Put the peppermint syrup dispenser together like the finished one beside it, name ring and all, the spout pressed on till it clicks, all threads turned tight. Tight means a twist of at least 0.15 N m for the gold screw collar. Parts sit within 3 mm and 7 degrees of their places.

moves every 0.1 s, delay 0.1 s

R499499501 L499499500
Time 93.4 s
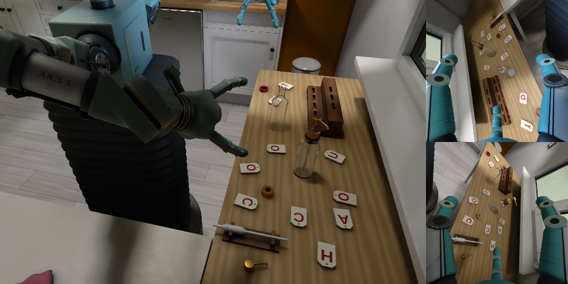C540 R507587369551554567586467460142t500418647i571541647m429541647e411528334 L546579512507565424404525513142t500582647i571459647m429459647e477525580

B501505496
B505517487
R499498502 L499499502 B510533475
B515545466
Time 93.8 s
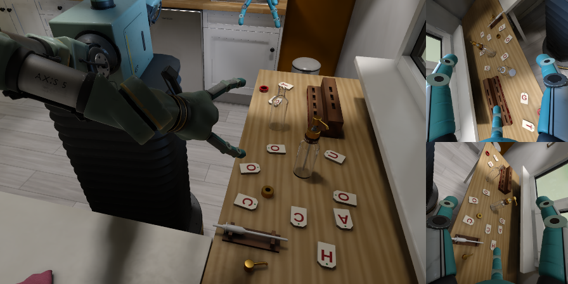C540 R506587369553553566585468458142t500418647i571541647m429541647e411528337 L548578510505566425405525516142t500582647i571459647m429459647e480525581

B516549463
B515546466
B511535474
B506518486
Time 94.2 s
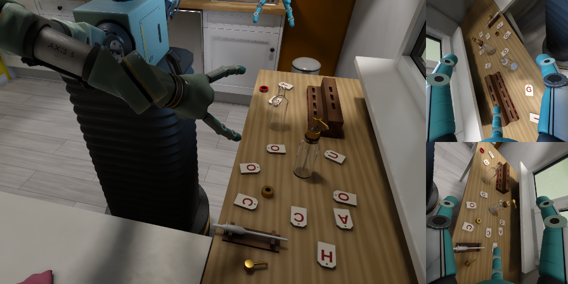C540 R507586383558555560581468451142t500418647i571541647m429541647e407528356 L562580520497565424406525524142t500582647i571459647m429459647e499526592

hold
hold
hold
hold
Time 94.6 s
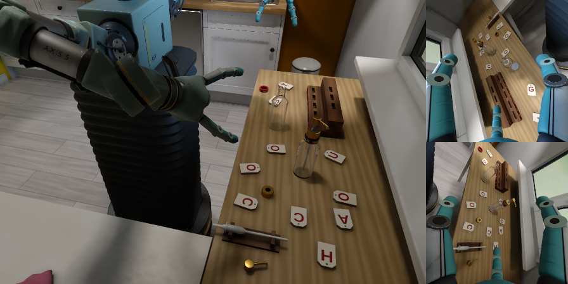C540 R504587380560554559580468449142t500418647i571541647m429541647e405529360 L562578516496566425407525526142t500582647i571459647m429459647e504524594

hold
hold
hold
hold
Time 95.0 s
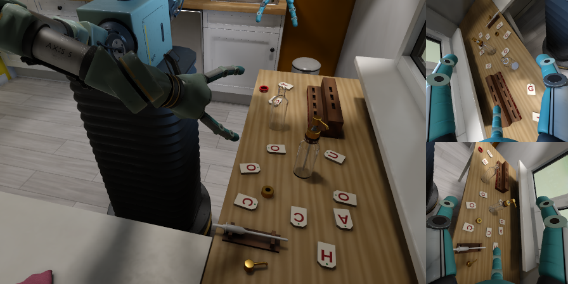C540 R506586382559554559580468449142t500418647i571541647m429541647e406528360 L564580519496565424407525526142t500582647i571459647m429459647e504525594

hold
hold
hold
hold
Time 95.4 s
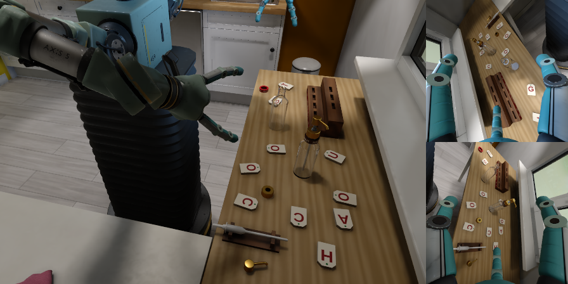C540 R505587381560554559580468449142t500418647i571541647m429541647e406528360 L563579517496565424407525526142t500582647i571459647m429459647e504525595

hold
L499499503
L498498506500500498500
L497498511501501497500
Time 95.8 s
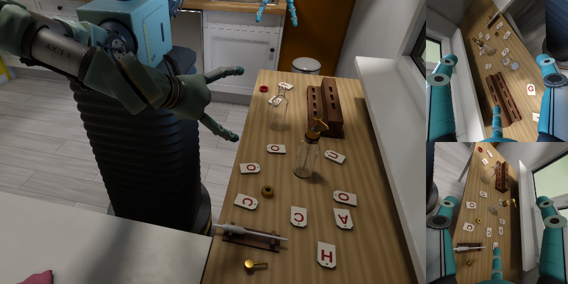C540 R505587382560554559580468449142t500418647i571541647m429541647e406528360 L563579518496565424407525526142t500582647i571459647m429459647e504525594

L497498517502501495500
L496499524502502494500
L496500529502502493500e486500511
L494501534503503492500e483501513
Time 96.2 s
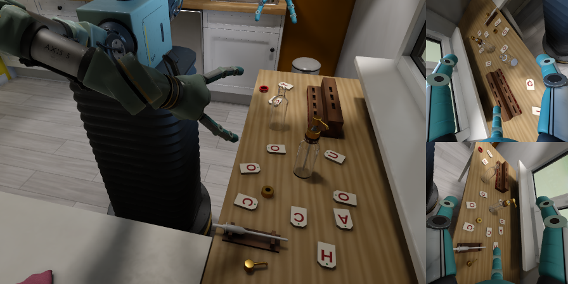C540 R505587381560554559580468449142t500418647i571541647m429541647e406528360 L562579524499567425409530528142t500582647i571459647m429459647e501526597

L493502538503503491500e481501514
L490503542504504490500e478505518
L488505545504505489500e476508520
L486508547504506488500e475511522
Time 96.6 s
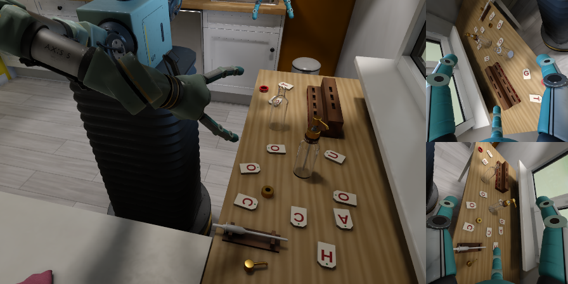C540 R505587382560554559580468449142t500418647i571541647m429541647e406528360 L561580537504569428414539532142t500582647i571459647m429459647e494526603

L484511548504507488500e474514523
L482515547504508488500e474517523
L480519546504509489500e474520523
L478523543504511489500
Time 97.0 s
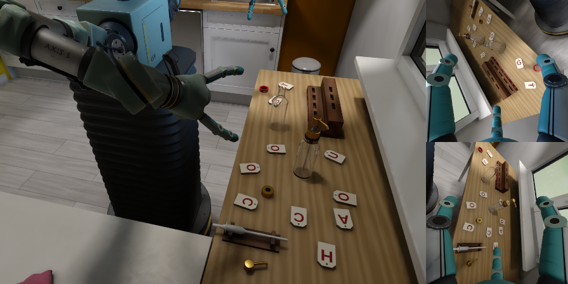C540 R505587382560554559580468449142t500418647i571541647m429541647e406528360 L556585553508571430423549541142t500582647i571459647m429459647e485531611

L476527540503512489500
L475531535503514489500e479532521
L475535530502516489500e482536520
L476538523502518489500e486538518
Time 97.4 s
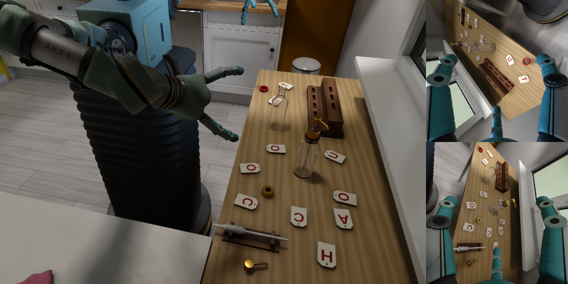C540 R505587382560554559580468449142t500418647i571541647m429541647e406528360 L548594567508572431437557553142t500582647i571459647m429459647e476540620

L477540516501520489500e491540516
L478542509501522489500e495542514
L481544503501524489500e501544511
L486547497502524489500e508546508
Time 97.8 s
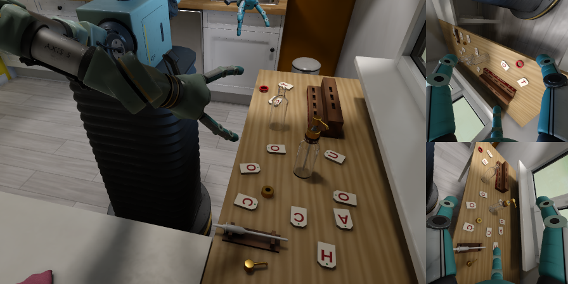C540 R505586382560554559580468449142t500418647i571541647m429541647e406528360 L541609573501572430460564565142t500582647i571459647m429459647e471554625

L493549491503525488500e514547505
L498548485504525488500e522545501
L502545480505527487500e527541498
L504542476506528487500
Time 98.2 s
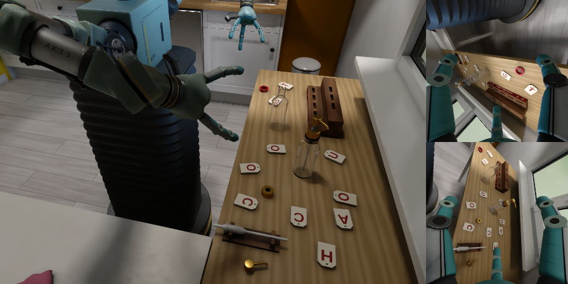C540 R505586382560554559580468449142t500418647i571541647m429541647e406528360 L538626570492574434490566575142t500582647i571459647m429459647e475569628

L507537474507529486500
L509532473508530486500e537529488
L511526474508530486500e539520485
L514521475509530485500e539511483
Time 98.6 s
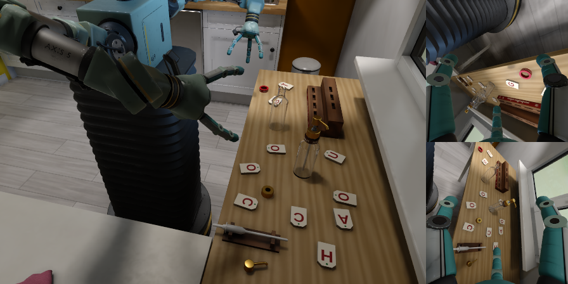C540 R505586382560554559580468449142t500418647i571541647m429541647e406528360 L541639561483581444527558577142t500582647i571459647m429459647e486581625

L515517477510530485500e540504481
L517513480511529485500e537500481
L518508483511528486500e536496480
L519504485512526486500e532493481
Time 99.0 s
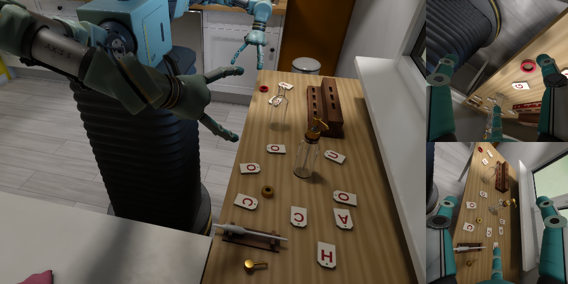C540 R505587382560554559580468449142t500418647i571541647m429541647e406528360 L546645554481590461562542566142t500582647i571459647m429459647e499584618

L519501488512525487500e531491480
L519498490512523488500e528488481
L519495493511521488500e525486482
L518493495511519489500e522486484
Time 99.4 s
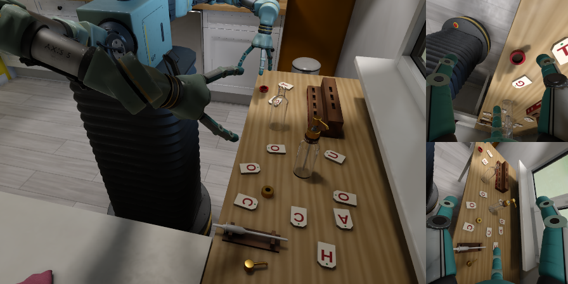C540 R505587382560554559580468449142t500418647i571541647m429541647e406528360 L553646550486597478584523549142t500582647i571459647m429459647e509581612

Re502501499 L516492497511517490500e519485484
L515492498510515492500e517487485
L513492499508513493500e514488487
L511492499507511494500e511488489
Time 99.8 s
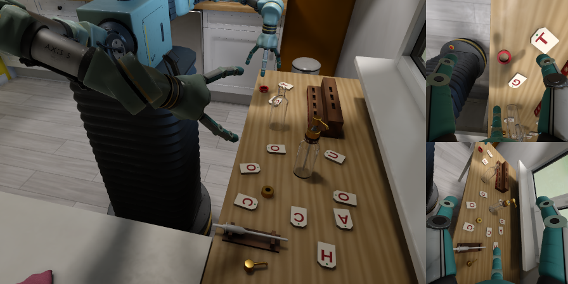C540 R505587382560554559580468449142t500418647i571541647m429541647e406528360 L559644549494600493594508533142t500582647i571459647m429459647e515576606

L508493500506508495500
L506495500504506496500
L503496500502503498500
hold
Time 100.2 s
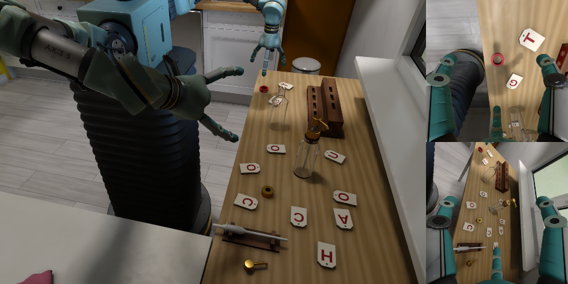C540 R505587382560554559580468449142t500418647i571541647m429541647e406528360 L563642549500600499597501524142t500582647i571459647m429459647e518573604

hold
L499499501
hold
hold
L498498501
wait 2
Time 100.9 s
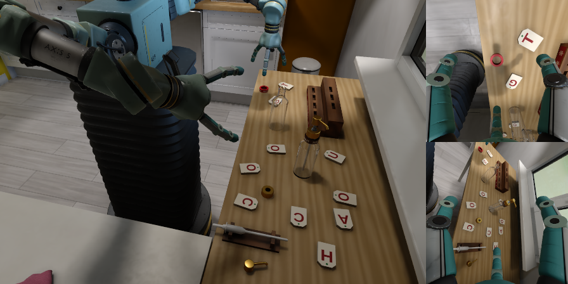C540 R505587382560554559580468449142t500418647i571541647m429541647e406528360 L563642549500600500597500523142t500582647i571459647m429459647e518572603

hold
R498501495t500505500i496498500m504498500 L499499501t500495500i495503500m504503500
R497503489499499499500t500512500i490494500m510494500 L499500501t500488500i489506500m511506500
R496506480497498498500i490494500m510494500 L499501501t500488500i490506500m510506500
R495509475495497496500t500509499i491495499m509495499 L499502500t500490500i491505500m510505500
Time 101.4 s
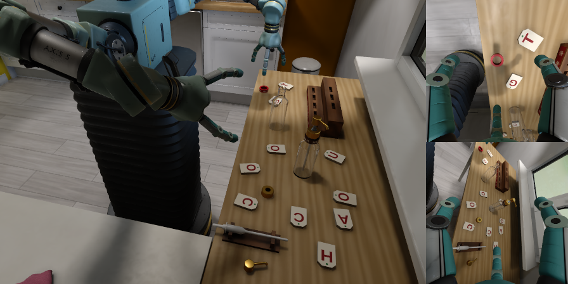C540 R505587380560554559580467449137t500424647i566538647m434538647e406529360 L563642550500600500597500523136t500577647i566462647m434462647e518572604

R495511469492495494500t500506500i491495500m509495500 L499502500t500494500i491506500m510505500
R494513466489493492500t500506500i490495500m510495500 L499503500t500495500i490506500m510506500
R495514463484490489500t500506500i490494500m510494500 L499503500t500495500i490505500m509506500
R494515464481488487500t500507500i490494500m510494500 L499503500t500494500i490505500m509506500
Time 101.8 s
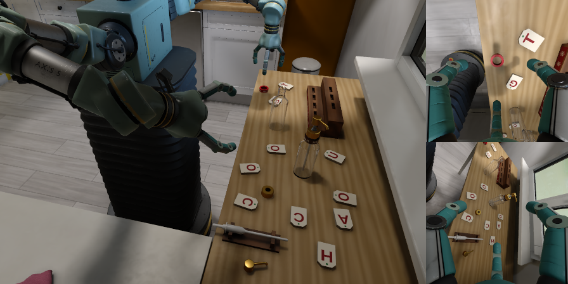C540 R504591370560555558580459457111t500434647i554531647m446531647e405534357 L563643550500600500597500523110t500565647i554469647m447469647e518573604

R495515466478485485500t500507500i490494500m510494500 L499503501t500493500i490506500m510506500
R495515470477484485500t500508500i490494500m510494500 L499503501t500492500i490506500m510505500
R496514473476484485500t500508500i490494500m510494500 L499504501t500491500i490506500m510506500
R497514476476484485500t500509500i490494500m510494500 L499505501t500491500i490506500m510506500
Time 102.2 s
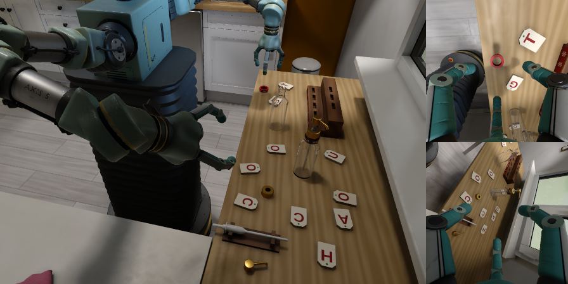C540 R502597358560559554577438482087t500443647i542525647m458525647e404541353 L563645550500600500597500523087t500557647i542476647m458476647e518574603

R497513479476483485500t500509500i489494500m511494500 L499505501t500491500i495503500m505503500
R498513481476482486500t500511500i489494500m511494500 L499505501t500490500i495503500m505503500
R498513483477482487500t500512500i489494500m511494500 L499505500t500488500m504502500
R499512484477482487500t500512500i495497500m505497500 L499505500t500499499i496502499m504502499
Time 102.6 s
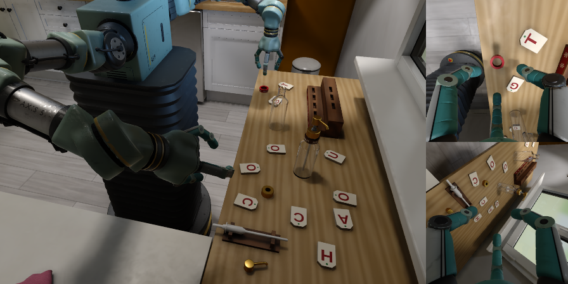C540 R501602350560563549565426516061t500454647i530518647m470518647e404548351 L563647550500600500597500523067t500546647i534480647m466480647e518575603

R499513486476482487500t500512500i495497500m505497500 L499506500t500494498i490506497m510506497
R499513488476481487500t500512500 L499506501t500498499i498501499m502501499
R499513490476481488500t500502499i495497498m505497498 L499506501t500491499i494504498m507504498
R499513491476481489500t500506498i489494496m511494496 L499505501t500499501i504498501m496497501
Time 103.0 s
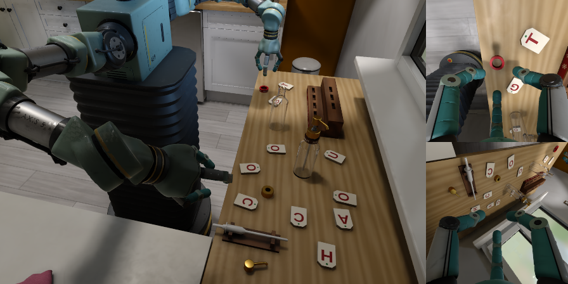C540 R501607344560567544546426550040t500470647i523514647m477514647e403553349 L563649549500600500597500523051t500539646i527485645m473485645e519576603

R499513491476481489500t500502499i498499499m502499499 L500505501t500499501
R499513492476480489500t500508498i494496498m506496498 L500505501
R500514494477479490500t500511497i491494496m509494496 L500505501501500499500
R501514495477479490500t500498501i503502501m497502501 L499504501
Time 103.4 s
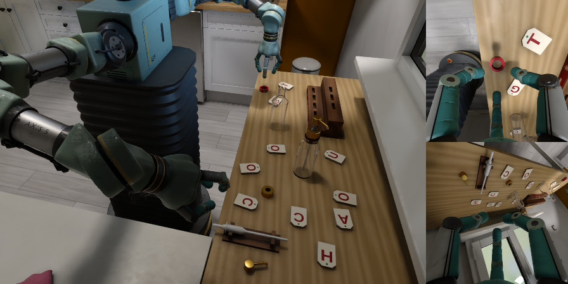C540 R501612341560571538523440577028t500474645i517510645m483510645e403556348 L563651550500600500597500523054t500536647i530483646m470482646e519577603

R501515496477479491500t500497502i507504503m493504503 L499504501
R501515497477479491500t500495503 L499503501500500500500
R501515499477479491500i505503502 L499503501
R501515500477479492500 L499503501
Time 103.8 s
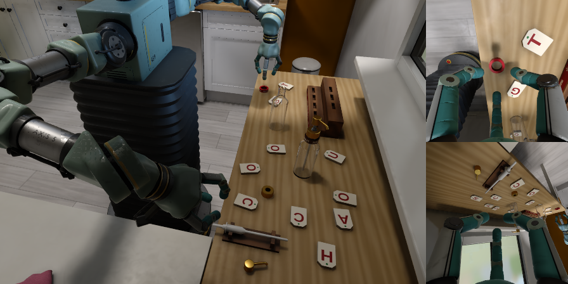C540 R502618338559574533495463593031t500475646i520511646m480511646e404559347 L563653550500600501597499523055t500536647i530483646m469482646e519577603

R501515500476479492500 L499503500
R502516502476478493500 L499502500
R503517503477478493500 L499502500
R503518505477478494500 L499501501
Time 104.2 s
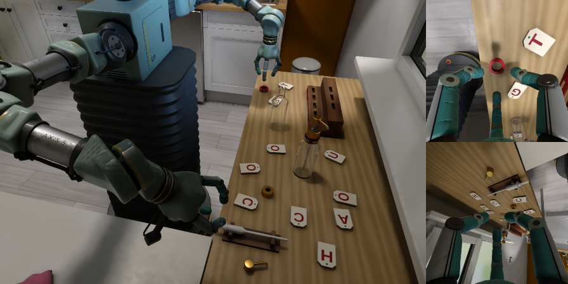C540 R503623338558577526469491595033t500475647i521512647m479512647e404561347 L563654550500600501597500523055t500536647i530483646m469482646e519578603

R503519506478478494500 L499502501
R504520507477477495500
R505522509478477495500 L499501501
R506524512477477496500
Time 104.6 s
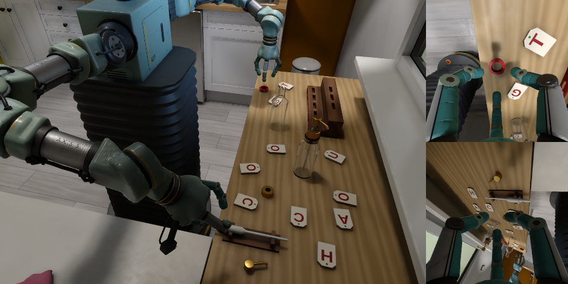C540 R504630339557580521445518582033t500475647i521512647m479512647e405564346 L563655550500600501597500523055t500536647i530483646m469482646e519578602

R506526515478477496500 L499500501
R507527518478477497500
R508529520481480497500
R508529521484483498500
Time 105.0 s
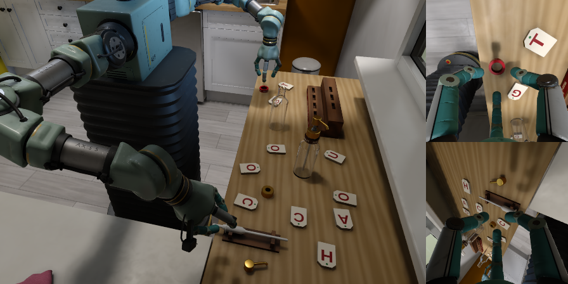C540 R507640344555582515427539556034t500475647i521512647m479512647e408569345 L563655550500600501597500523055t500536647i530483646m469482646e519578602

R508526520489488499500
R506521518493493499500
R505515514497496499500
R503511511
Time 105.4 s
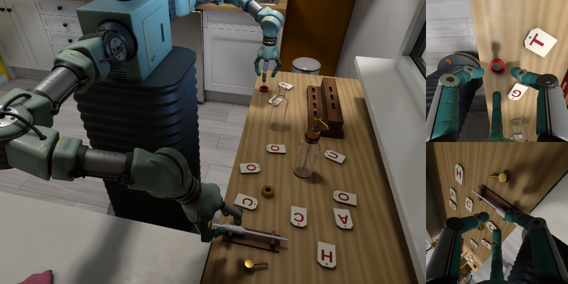C540 R510649350554583511420547536034t500475647i521512647m479512647e411578344 L563655550500600501597500523055t500536647i530483646m469482646e519578603

R501506507499499500500
hold
hold
R499499501
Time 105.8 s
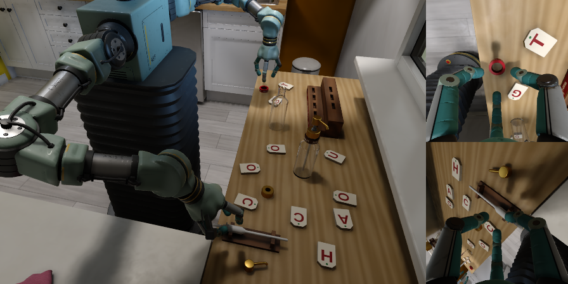C540 R511653353554583511419548534034t500475647i521512647m479512647e412582344 L563655550500600501597500523055t500536647i530483646m469482646e519578603

hold
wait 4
R498498501
R497497501
hold
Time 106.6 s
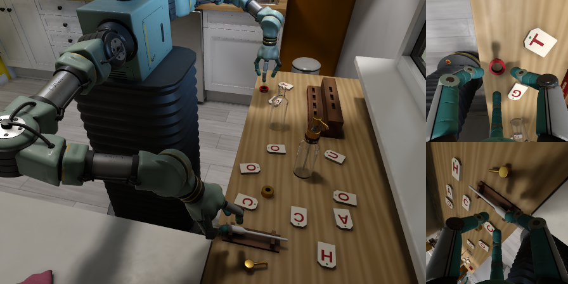C540 R511653353555583511419548534034t500475647i521512647m479512647e412582344 L563655550500600501597500523055t500536647i530483646m469482646e519578603

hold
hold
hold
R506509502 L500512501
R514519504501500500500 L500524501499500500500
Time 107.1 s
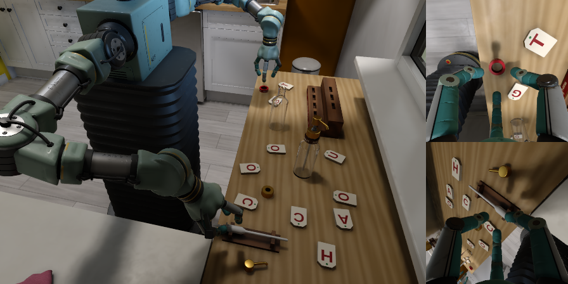C540 R511652353554583511419548534034t500475647i521512647m479512647e411581344 L563656550500600501597500523055t500536647i530483646m469482646e519578603

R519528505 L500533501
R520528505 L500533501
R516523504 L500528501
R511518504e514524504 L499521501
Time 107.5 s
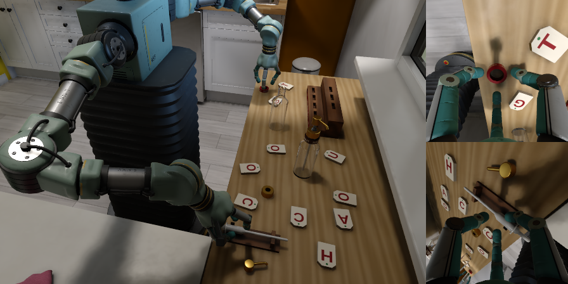C540 R517661354554583512419548535034t500475647i521512647m479512647e416594344 L563666550500600500597500523055t500536647i530483646m469482646e520583601

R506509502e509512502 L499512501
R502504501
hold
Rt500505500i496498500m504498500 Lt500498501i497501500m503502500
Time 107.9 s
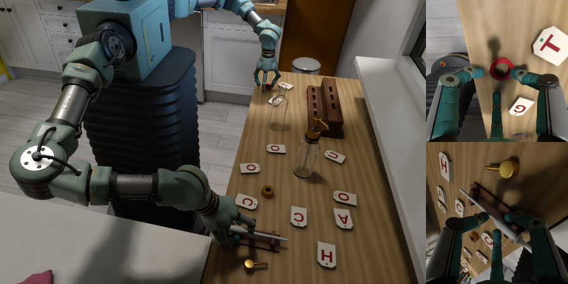C540 R519665354555583512419548535034t500475647i521512647m479512647e419599345 L564669550502600500597498524054t500535645i530483646m469482646e521585601

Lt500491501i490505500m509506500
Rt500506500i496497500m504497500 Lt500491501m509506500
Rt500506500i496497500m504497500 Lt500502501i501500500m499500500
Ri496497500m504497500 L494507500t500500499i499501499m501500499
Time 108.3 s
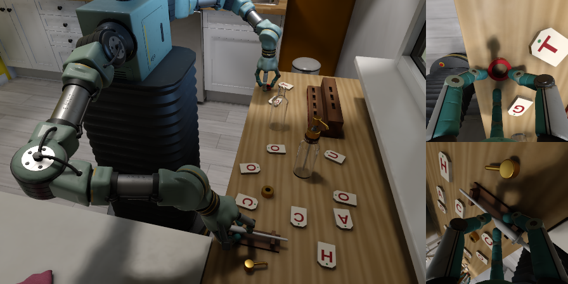C540 R520665355554583512419548535024t500481647i518510647m483510647e419600345 L564669550503600500597497524039t500530646i523487646m477487646e520585601

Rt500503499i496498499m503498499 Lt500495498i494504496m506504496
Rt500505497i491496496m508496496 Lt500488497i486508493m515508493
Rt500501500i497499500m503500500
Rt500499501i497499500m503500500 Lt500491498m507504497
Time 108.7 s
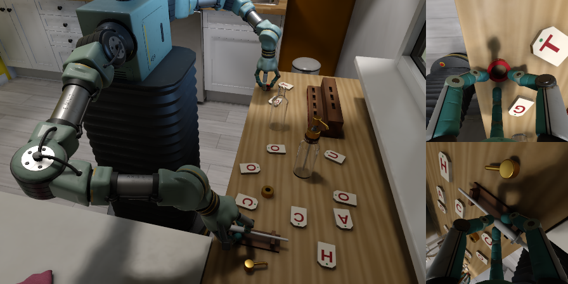C540 R520665354554583511419548535016t500486645i516508646m485507646e419599345 L564669550503600500597498524031t500529644i519486644m484491642e521585601

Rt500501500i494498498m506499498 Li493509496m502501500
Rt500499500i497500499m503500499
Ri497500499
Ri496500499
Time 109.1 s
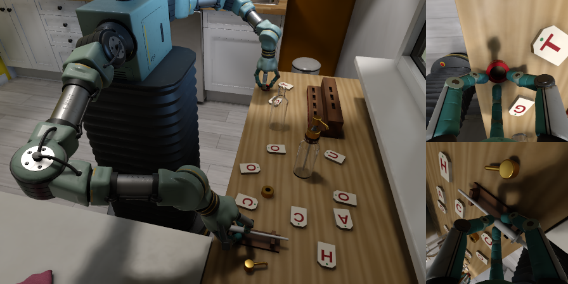C540 R520665354554583511419548535017t500486646i516508647m485508647e419599345 L564669550502600500597498523027t500527644i517484643m488493641e521585601

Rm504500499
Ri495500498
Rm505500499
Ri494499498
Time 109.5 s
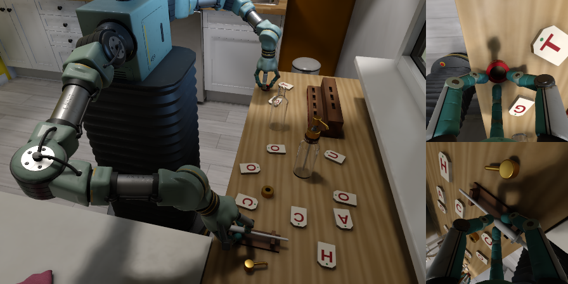C540 R520665354554583511419548535018t500485646i516508647m484508647e419599345 L564669550502600500597498523027t500527644i517484643m488493641e521585601

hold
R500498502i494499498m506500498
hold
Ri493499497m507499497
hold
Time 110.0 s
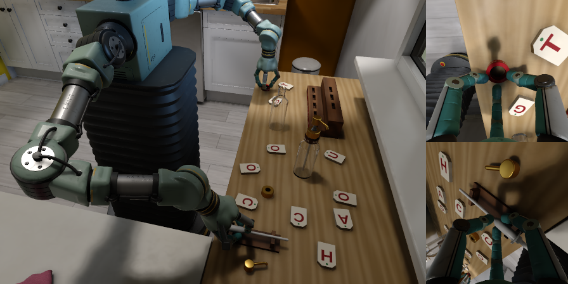C540 R520665355554583511419548535018t500485646i515508647m484508648e419600345 L564669550502600500597498523027t500527644i517484643m488493641e521585601

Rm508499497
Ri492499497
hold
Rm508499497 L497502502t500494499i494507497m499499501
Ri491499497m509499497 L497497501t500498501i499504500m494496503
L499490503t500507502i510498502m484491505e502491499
